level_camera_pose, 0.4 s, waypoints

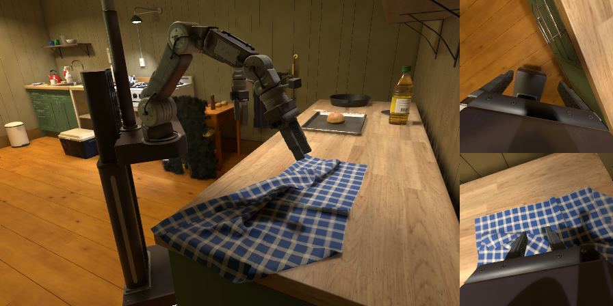R 187 272 703, 43 86 -28, -54 -1 -84, 47. L 37 314 1269, 0 100 0, 28 0 -96, 110. Camera 1297, -2 35 94, 100 5 0
R547568426543586472446499416047 L509579567500600500528500404110

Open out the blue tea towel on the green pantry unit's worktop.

R570581452530588463423500436047 L509578567500600500528500404110
